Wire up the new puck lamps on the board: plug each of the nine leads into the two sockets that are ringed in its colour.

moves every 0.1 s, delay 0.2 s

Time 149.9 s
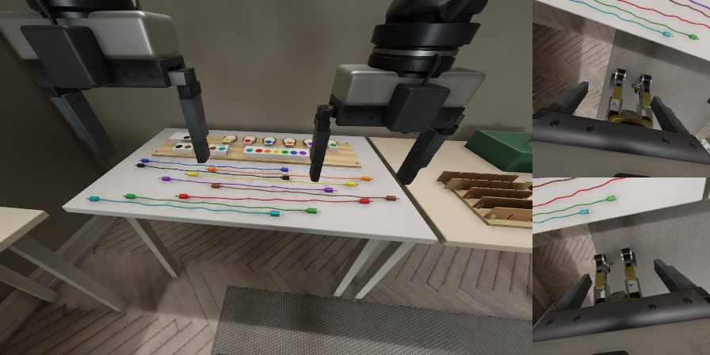C538 R528540297500600500600500495110e596499276 L462531296500600500600500495110e396489271 E503539

hold
R500497500 L500497500
R500491500e500491500 L500491500e500491500
R500482500e500482500 L500482500e500482500
R500476500e500477500 L500476500e500478500
R500475500e499478500 L500475500e501478500
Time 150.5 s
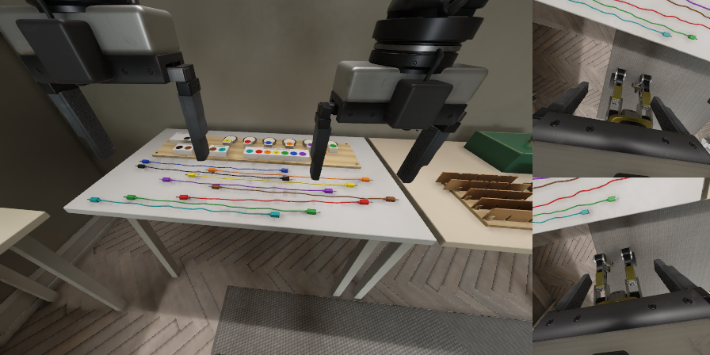C539 R528540297500600500600500495110e596498276 L462531296500600500600500495110e396489271 E503539

R500477500e499479500 L500477500e501479500
R500480500e500480500 L500480500e500480500
R500482500e500480500 L500482500e500480500
R500487500e501482501 L500487500e499481501
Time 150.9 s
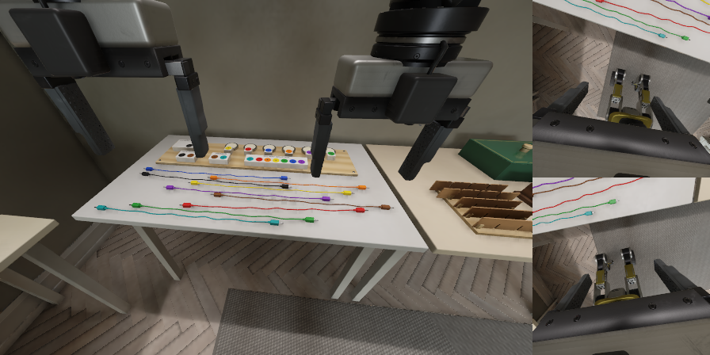C538 R528538297500600500600500495110e596499276 L462529296500600500600500495110e396490271 E503539

hold
hold
hold
hold
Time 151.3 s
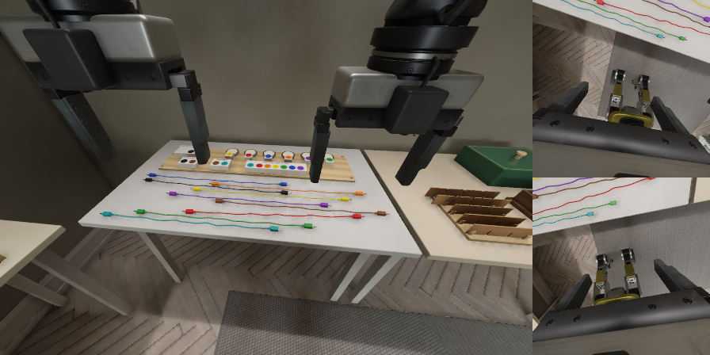C538 R528541297500600500600500495110e596499276 L462532296500600500600500495110e396489272 E503539

hold
B500500501
B500500508
B500500519
B500500532
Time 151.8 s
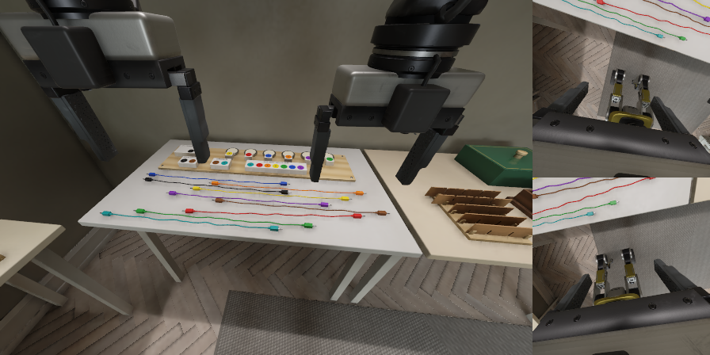C538 R528540297500600500600500495110e596499276 L462531296500600500600500495110e395489271 E503539

L499500500 B500500544
R499500500 B500500555
B500500563
B500500569
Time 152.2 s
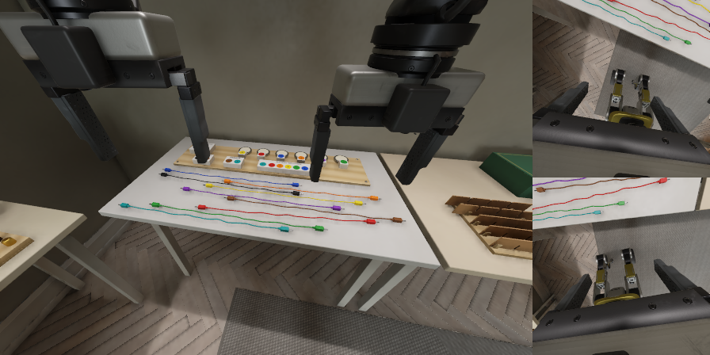C538 R528540297500600500600500495110e595499278 L462531296500600500600500495110e394489269 E503539

L499499499 B500500573
B500500575
R499499500 L500500500 B500500574
B500500571
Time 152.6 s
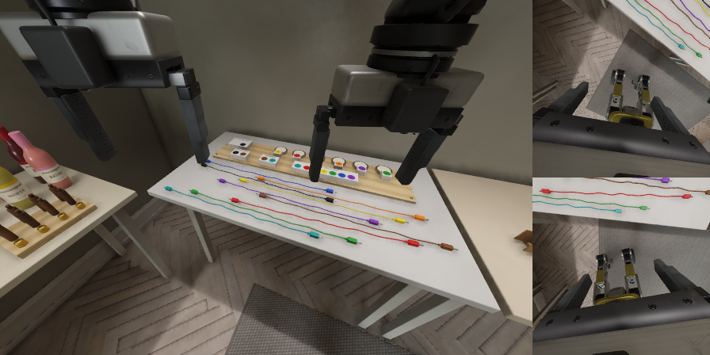C539 R528541297500600500600500495110e594499279 L462531296500600500600500495110e394489268 E503539

R500500500 B500500566
B500500558
B500500549
R501500500 B500500538
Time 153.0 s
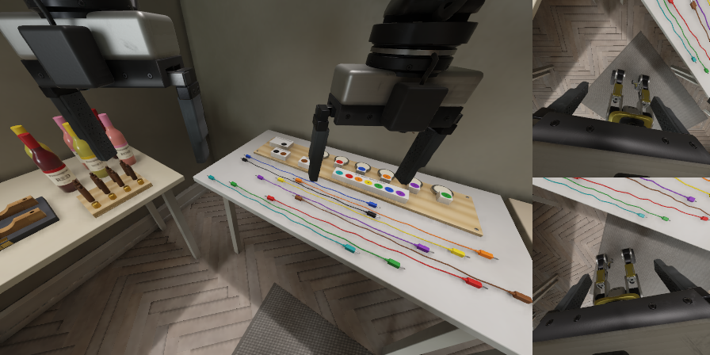C538 R528540297500600500600500495110e596499276 L462531296500600500600500495110e396489271 E503539

B500500526
B500500513
R501500500 L501500500 B503500503
B512500499
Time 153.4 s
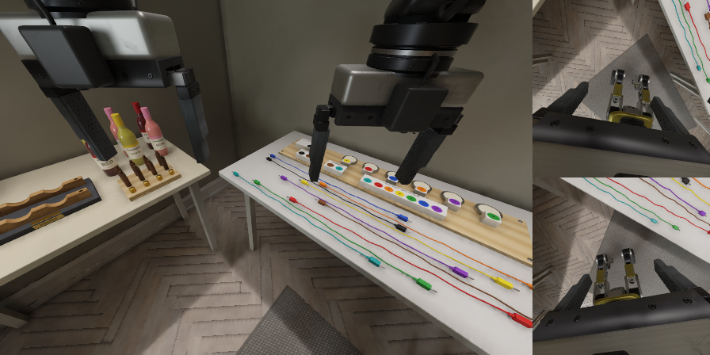C538 R528540297500600500600500495110e596499276 L462531296500600500600500495110e395489271 E503539

B524500499
R500501502 B536500500
B546500501
B554500501
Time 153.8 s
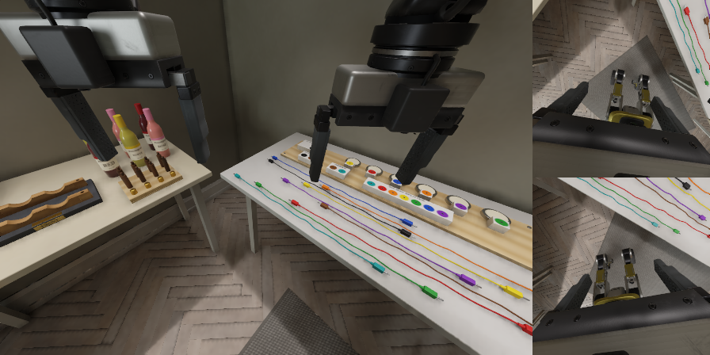C538 R528540297500600500600500495110e596499279 L462531296500600500600500495110e396489274 E503539

B560500500
B563500500
B564500500
B563500500
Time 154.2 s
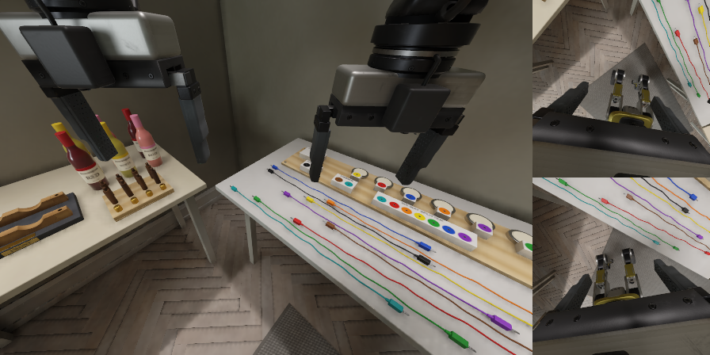C538 R528540297500600500600500495110e597499280 L462531296500600500600500495110e396489275 E503539

B560500500
B554500500
B546500500
B537500501
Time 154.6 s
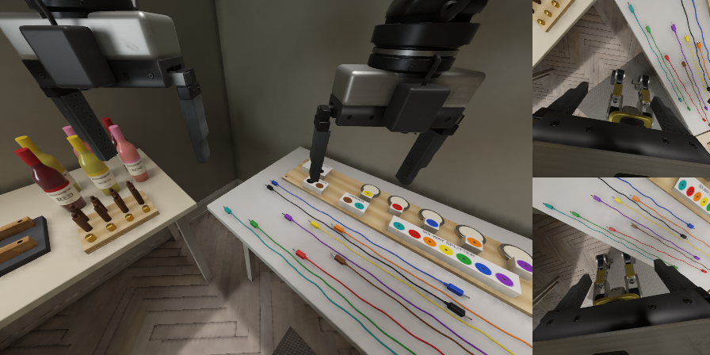C539 R528540297500600500600500495110e597499278 L462531296500600500600500495110e396489274 E503539

B526500501
B514500500
B504500497
B499500490
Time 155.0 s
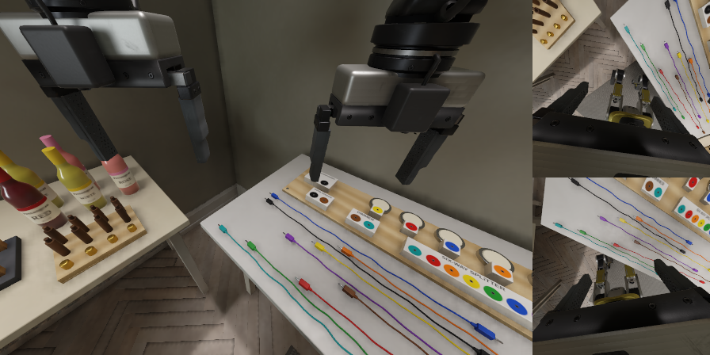C539 R528540296500600500600500495110e596499275 L462531296500600500600500495110e396489271 E503539

B499500478
R501500500 L501500501 B500500465
B501500454
B501500445
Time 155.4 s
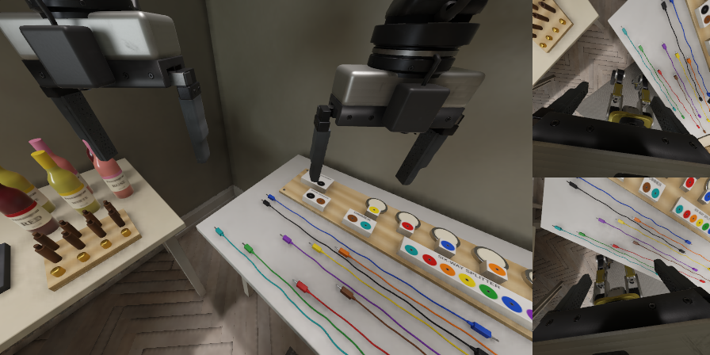C538 R528540297500600500600500495110e598499274 L462531296500600500600500495110e397489273 E503539

B500500437
L501500500 B500500430
R501500500 B500500426
R501500500 B500500424
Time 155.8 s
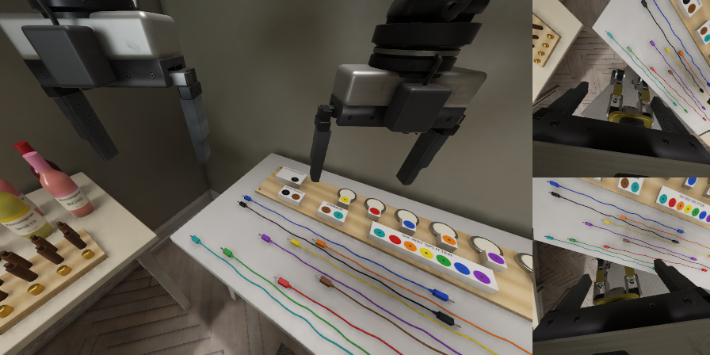C539 R529540296500600500600500495110e598499273 L463531296500600500600500495110e398489274 E503539

B500500424
B500500426
B500500431
B500500437
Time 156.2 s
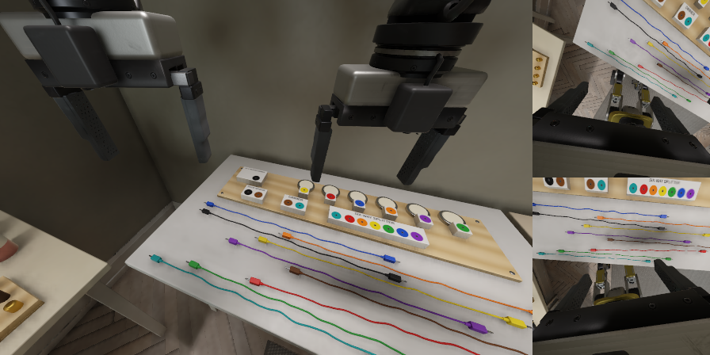C538 R529540296500600500600500495110e597499276 L463531296500600500600500495110e396489272 E503539

B500500445
B500500455
R499500500 L499500500 B500500466
B500500478
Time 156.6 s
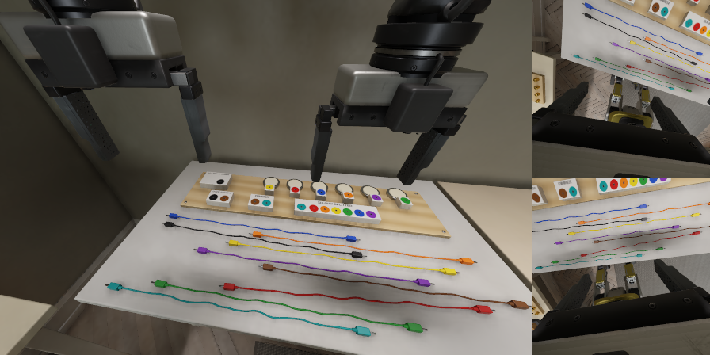C538 R529540296500600500600500495110e597499274 L463531296500600500600500495110e397489273 E503539

B500500490
R499500501 L499500500
hold
hold
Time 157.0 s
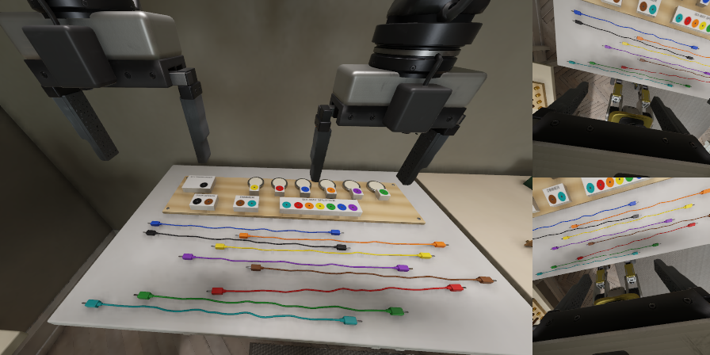C538 R528540296500600500600500495110e596499276 L463531296500600500600500495110e396489271 E503539

hold
hold
E497513
E492537
E488558
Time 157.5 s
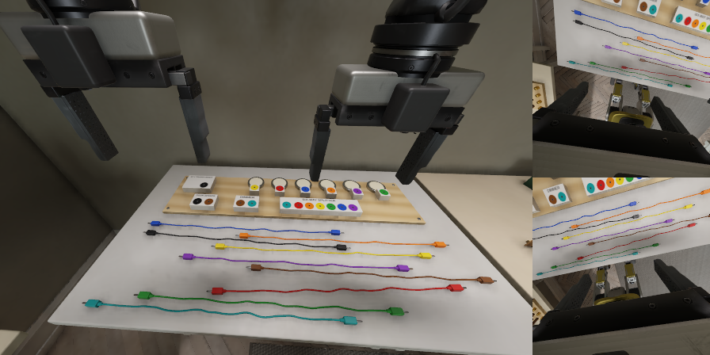C539 R528540297500600500600500495110e596499276 L462531296500600500600500495110e396489271 E503540

E487563
E490546
hold
hold
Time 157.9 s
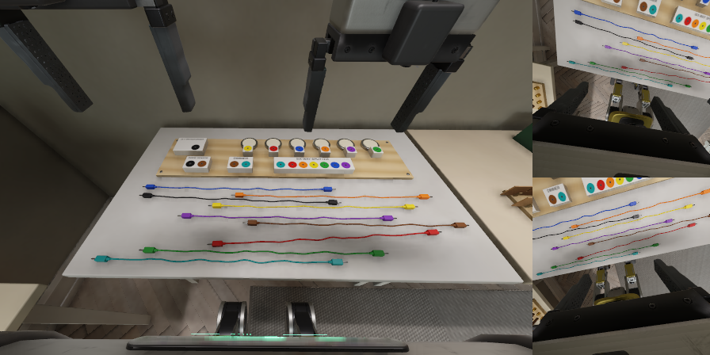C553 R525535301500600500600500500110e594494284 L459526297500600500600500500110e394484269 E500553

hold
hold
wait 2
R503505500497507503500 L499505501499502501500
R506510500493514507496 L498509501498505502496
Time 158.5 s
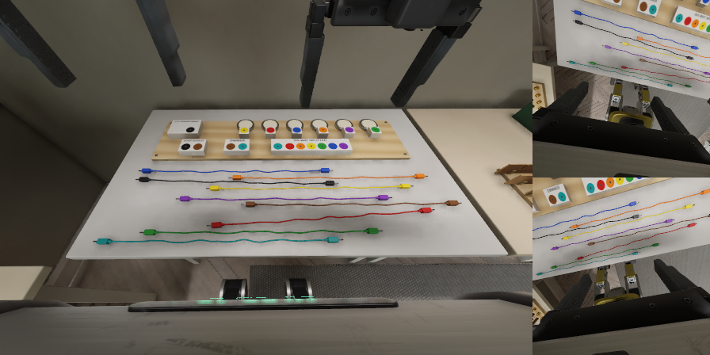C555 R524534302500600500600500501110e593493285 L458525297500600500600500501110e393483269 E499555

R509514502490519511500 L498513502497507503500
R510515502489523513493 L497516502497508504493
R511516502488525514500 L496517503497508504500
R511516503488525514493 L496517503496508504493
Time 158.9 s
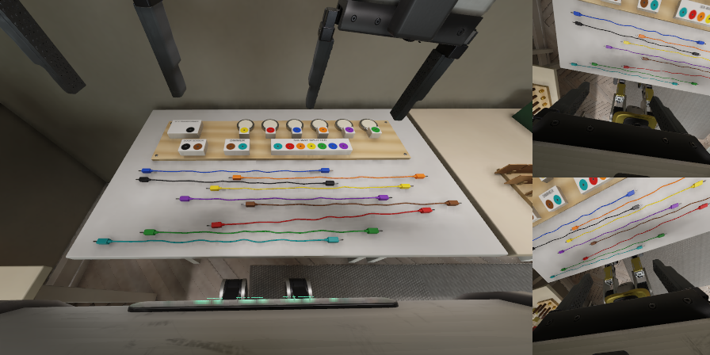C555 R527539302487599490597511478099e602501282 L458530298497600497600503493099e394485271 E499555

R510516504489525515500e527523476 L496517502496508504500
R510515505489526516493e526523472 L497517502496508504493
R510514506489525516500e524522470 L497517502497509504500
R510515507489525516494e520524471 L496517503497509504494
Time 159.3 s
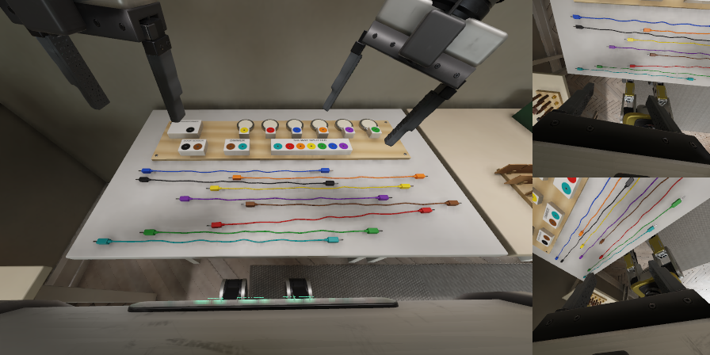C555 R532546303460590484577524441085e614512271 L456537299490599492598508481085e395488276 E499555

R508515507489525516500e518524470 L496517502496508504500
R508515507488525516492e515520469 L496517502496508504492
R508515508488524516500 L496517502497509504500
R507515509488524516493 L496517502497509504493
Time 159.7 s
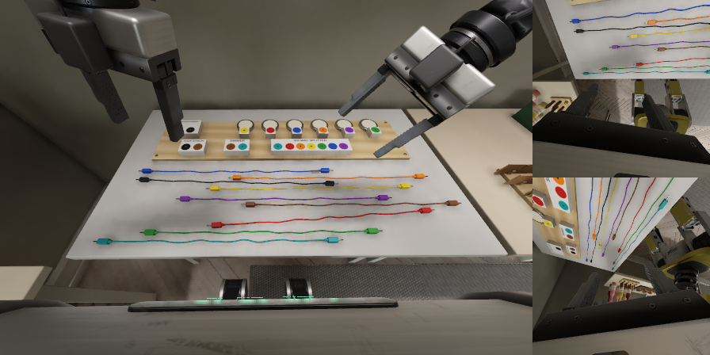C555 R535552306437577489547526416079e621520262 L454544300484598489594512469079e397490279 E499555

R507517510488525515500 L496517503496509504500
R507518511488525515493 L496517503496509504493
R507518513488525514500 L496517502496508504500e506504507
R508519514488525514493 L495517502496509504493
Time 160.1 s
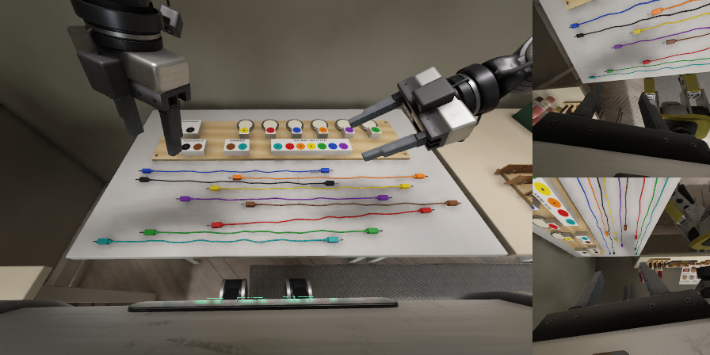C555 R538559310419558504506515401064e625526249 L453552301476596486588516456064e399493283 E499555

R508519514488526513500 L495517503496509504500
R509520515488527512492 L496517502496509504492
R510520517488527512500 L496518502497509503500
R510520517489527511493 L496518502496509503493
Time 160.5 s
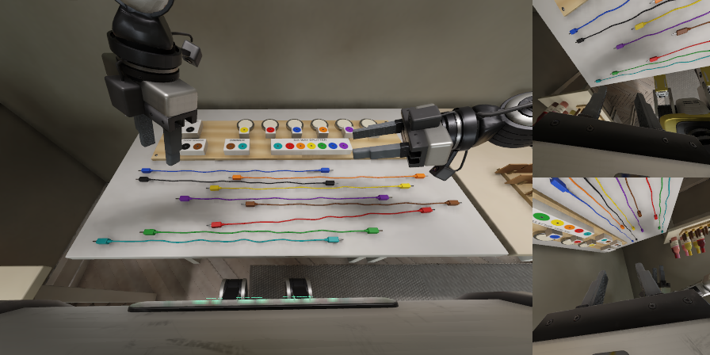C555 R542568317415542531462491408042e626529239 L450560302467593484579518442042e402496288 E499555

R511521517489528509500 L495518503496509504500
R512521516488529508497 L495518503496510504497
R512520515488529507500 L495518502496510504500
R512520514488529506500 L495518502496510504500
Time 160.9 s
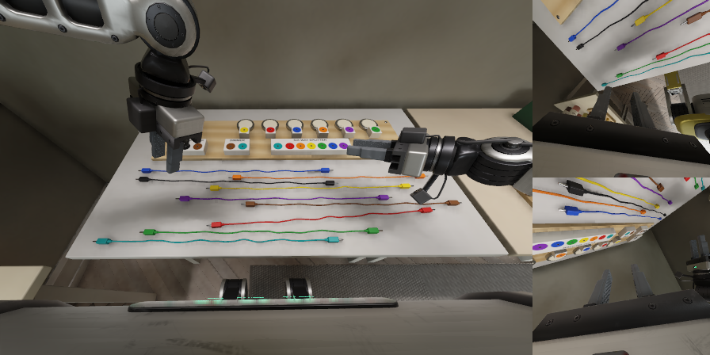C555 R547577324427537558432468434032e626530238 L448568303459590484569518430032e405500291 E499555

R514521511487529504500 L495518503496510504500
R516522508487528503500 L496518503496510504500e509506508
R517521505487528502500 L495518502496510504500
R518521501485529501500 L495518503496510504500
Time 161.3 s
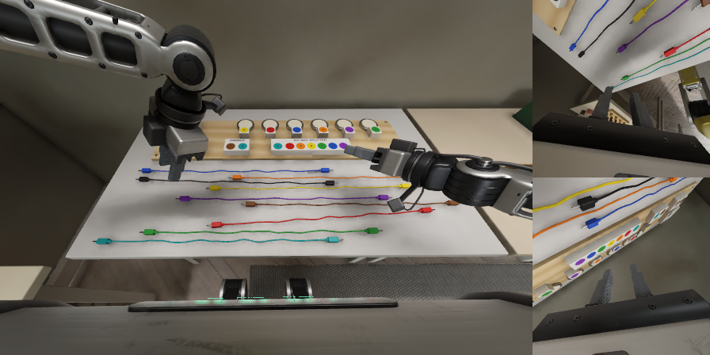C555 R552585329450543575416454471032e626531242 L447575304453587485558517420032e407503294 E499555

R519521497484529500500 L495518503495509503500
R521519495485528498500 L495518503495510503500
R522517493485528497500 L496518502496510504500
R522515491485528497500e491501528 L496517502496510504500
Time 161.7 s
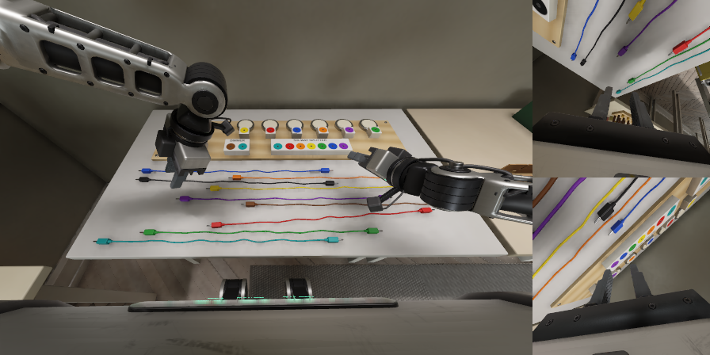C555 R560596329487562577416451525032e624534253 L444584305445582486543514411032e411509298 E499555

R521512489485528497500e489499529 L495517503496510503500
R520510487486528496500e487500529 L495517503496509503500
R519507486486529494500 L495517503496509504500
R518506484487529493500 L496517503496510504500
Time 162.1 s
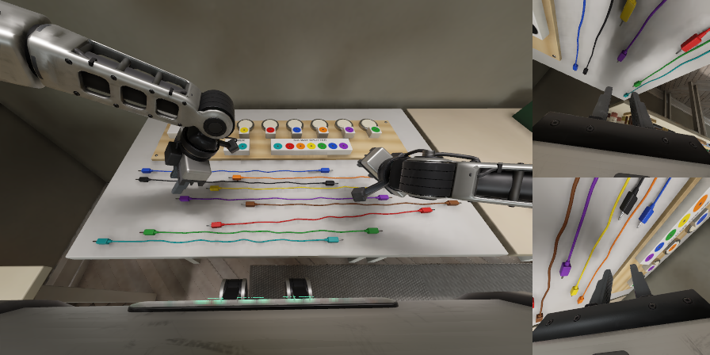C555 R568601325516576563431463562032e621534262 L442591306439579490530511405032e414512300 E499555

R516505482488528491500e483501529 L496517502496510503500
R516504481489528489500e482501528 L496517502496510503500
R515503481491526488500 L495516503496509503500
R513503482493524487500 L496515503497508503500
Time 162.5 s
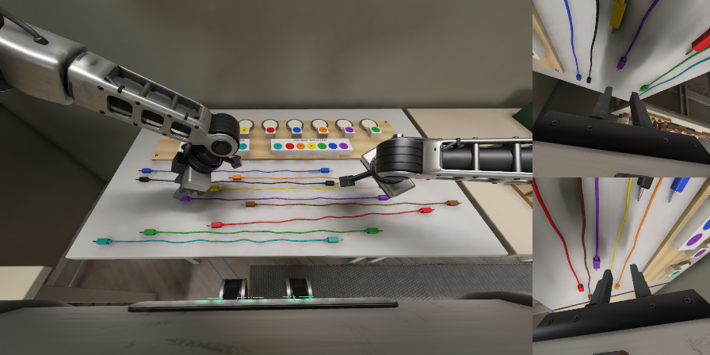C555 R577604317549582530466486593032e612535277 L440599307433574495513505401032e419518303 E499555

R510503485495518487500e483505519 L497512501498507502500
R507503490497512490500e486498516 L498508501498505502500
R504501495498506494500
R502500499499502498500
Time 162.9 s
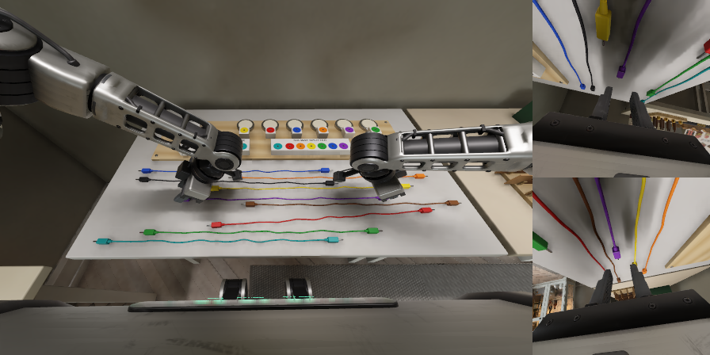C555 R582606310568573504496499600032e606536285 L438605308430571500501501400032e421522304 E499555

hold
hold
hold
R500508503500500500493 L498508503500499500493
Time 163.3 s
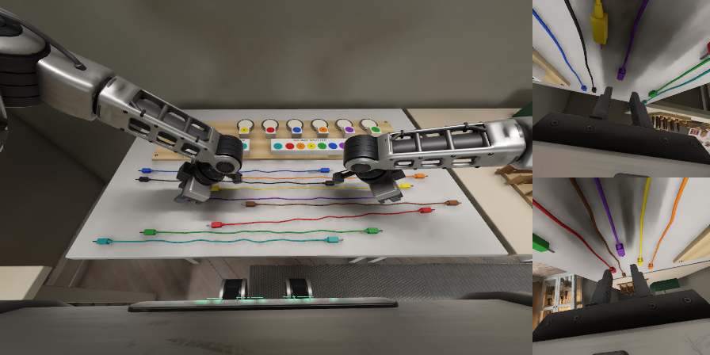C555 R583606309571571500500500600032e605536286 L438606309429571500500500400032e421522304 E499555

R500516505500499500500 L497516506500498500500
R500518504 L498519504e505510502
R500516501 L500516501
R500511500 L500511500
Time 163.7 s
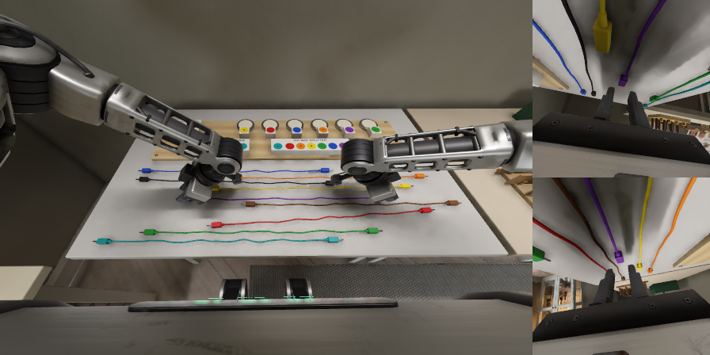C555 R583610311571570501499500600025e604538286 L438610310429571498502500400025e422524304 E499555

R500507500500500500491 L500507500500500500492
R500506500 L500506500
R500506500 L500505500
L500503500
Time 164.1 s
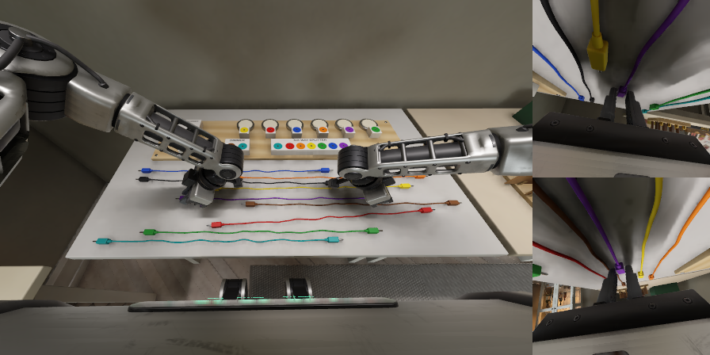C555 R583614311571570501499500600016e603540287 L438615310429570498502500400017e423527305 E499555

hold
R499502500500500501500
R499502500500500501484 L500502500500500499483
hold
hold
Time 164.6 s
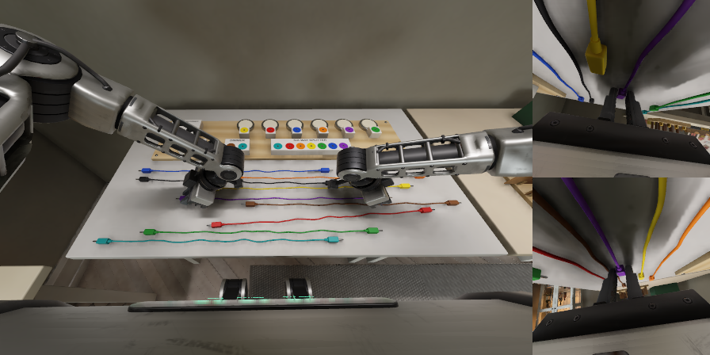C555 R583615311571570501499500600016e602541288 L438615310429570498502500400016e424528305 E499555

hold
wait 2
R498488501 L503487502
R496472503e505483499 L508470503
R496457506501501502500e506467500 L516456505501499498500
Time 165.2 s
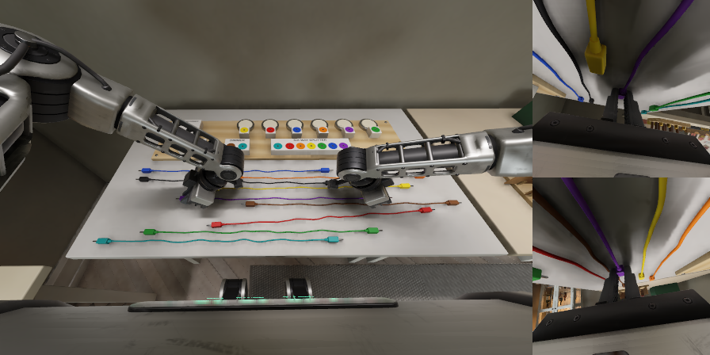C555 R583615311571570501499500600012e602541288 L438615310429570498502500400012e424528305 E499555

R497451509502503505500e506459499 L524450509501498495500
R498451512503506509500e510462490 L531450513502497491500
R499453516505507513500 L536453516502496487500
R500457519505509516500 L540456519502494483500
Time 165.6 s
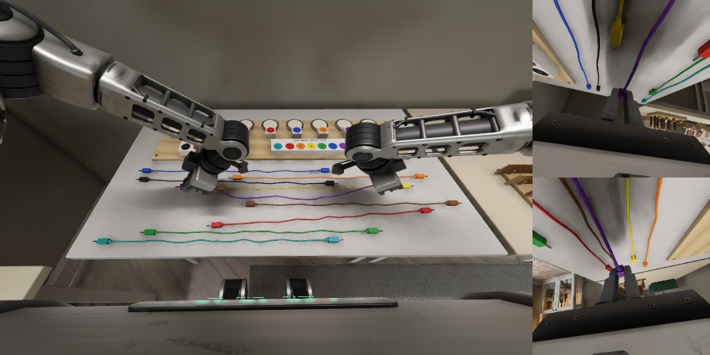C555 R581596314567575501502498600012e606525285 L446596313434575498504501400012e423514304 E499555

R502460522504510518500 L543459522501493481500
R503464525503511518500 L546464524500493480500e508487498
R503468527503512518500 L549468526500492480500
R503472529504513519500 L551472529501491480500
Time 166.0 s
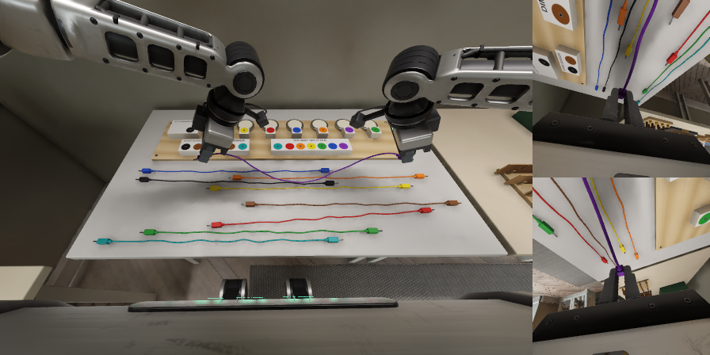C555 R581580321549587498515493599012e611520279 L462579321452588495512502401012e423508302 E499555

R503476532505513519500 L552477532502491479500
R503480534507514519500 L554481534504490479500e524503504
R503484535509514519500 L554484535506490479500e526503504
R503487534512514518500 L553488536509490479500e523504503
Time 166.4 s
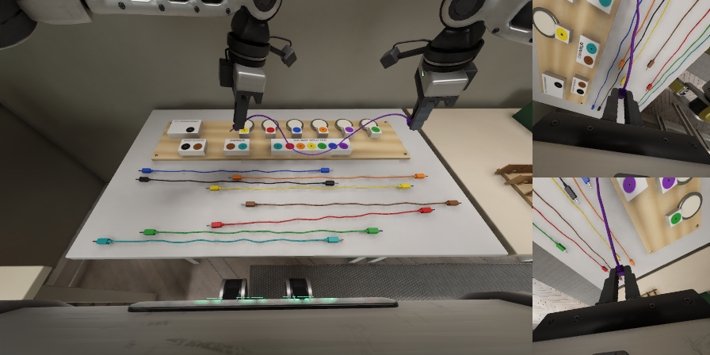C555 R583566336518598497538496592012e612517277 L487565335486599492527496404012e434507304 E499555

R502491533514514518500 L552492535511490480500
R502495533516513518500 L550496534513491480500
R503497532517512518500 L549498533514491480500
R503498531517511518500 L547500532514492480500
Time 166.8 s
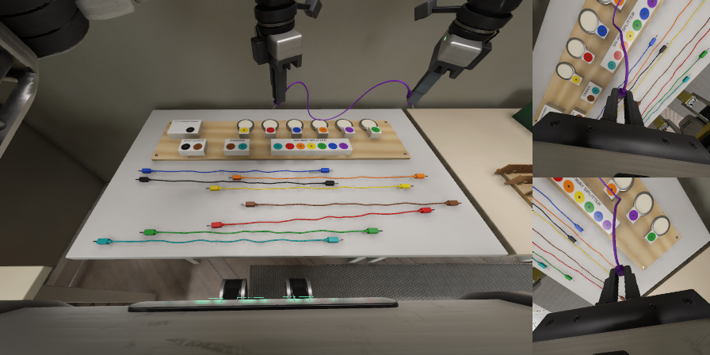C555 R584561349494599512556494583012e613518276 L507560348513599502538497408012e442509305 E499555

R503500530516511518500 L547502532514492481500
R503505531515511519500 L549506533514492480500e521517501
R502510531515511519500 L549511533513493480500e525521499
R503522528511509515500 L543523529509495484500
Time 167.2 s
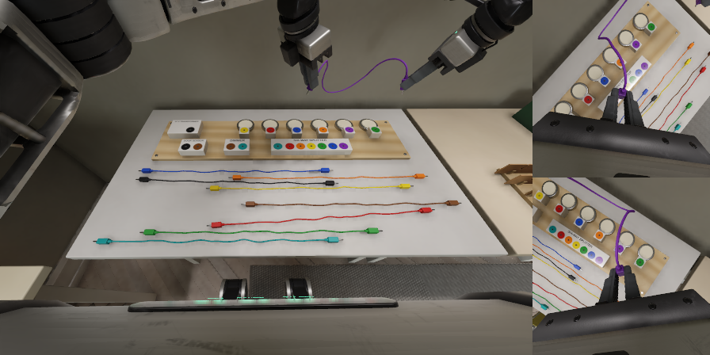C555 R585560363472588538571492570012e616523272 L528559362539589524550502413012e449515305 E499555

R500534523507506511500 L536536521506496488500
R489540513504503506500 L531541498504498493500
R480537503 L527539475
R471525499e497504505 L528528458501500500500e502501498
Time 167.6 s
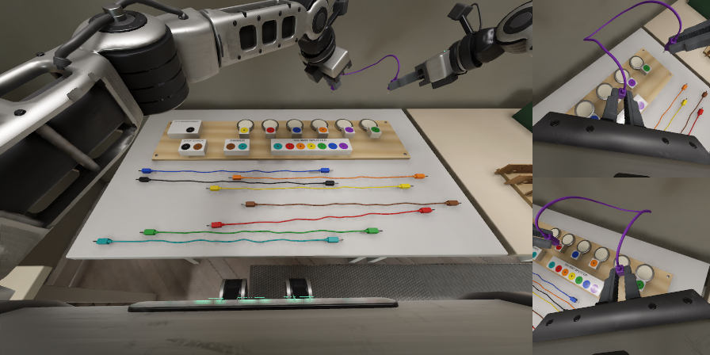C555 R586569375460572556581500559012e616530272 L547568374557573539557500418012e463526304 E499555

R470520499 L529521454e507493498
R479530499 L521532467e511505496
R491545499 L510545485e512520495
R498543500 L502543496
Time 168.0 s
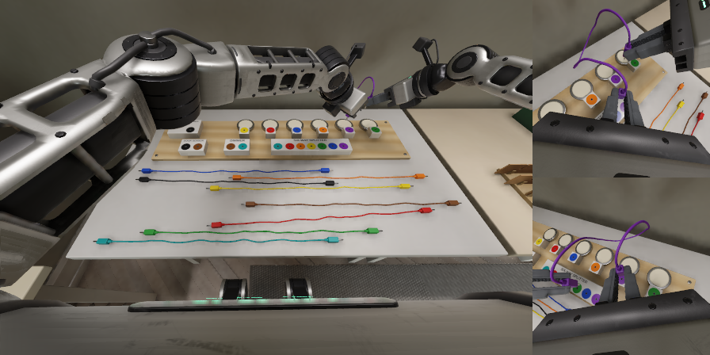C555 R574583376459571558582500558012e614535275 L561582358558570541558501418012e467530303 E499555

R499530500 L500531499
R500515500 L499516500
R501505500 L500505500
R500500500
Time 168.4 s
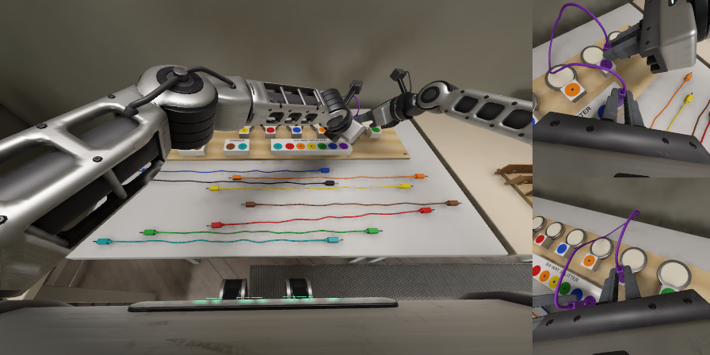C555 R572598376459571557582500558012e612540277 L562598355558571541558500418012e469537301 E499555

hold
hold
hold
R499502500 L499502500
R499504500 L499504499499500501500
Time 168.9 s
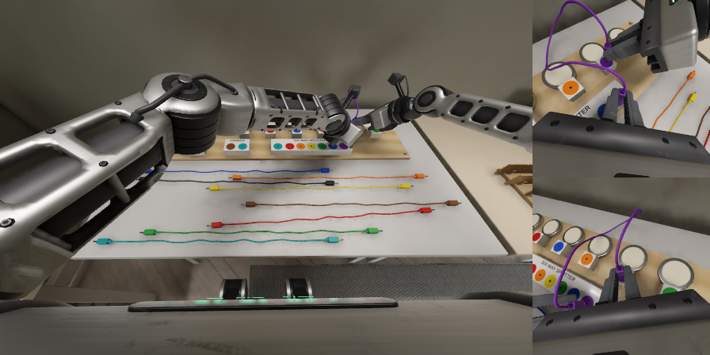C555 R573600376459571557582500558012e612541277 L562599355558571541558500418012e469538301 E499555

R499506500 L499506499
R499507500499500500500 L500506500
R500507500499500499500 L499507500
R501507499499500499500 L499508500
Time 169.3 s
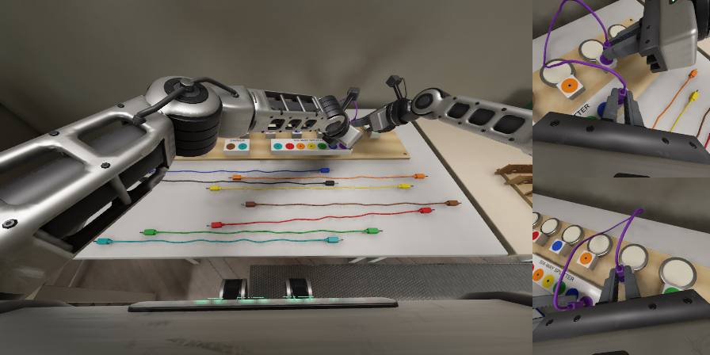C555 R572602376459571557582500558012e611542277 L562601355557572540558500418012e470540300 E499555

R501510497 L497510499499500502500
R501514496498500499500 L496512498
R501513495 L496511498
hold
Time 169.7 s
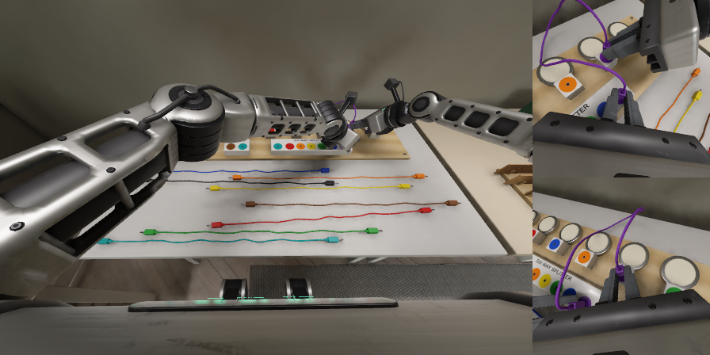C555 R572604376460571558582499558012e611543278 L562603355558571541557500418012e470542300 E499555

hold
hold
R501516497 L496513499
R501520497 L497518499497500504500
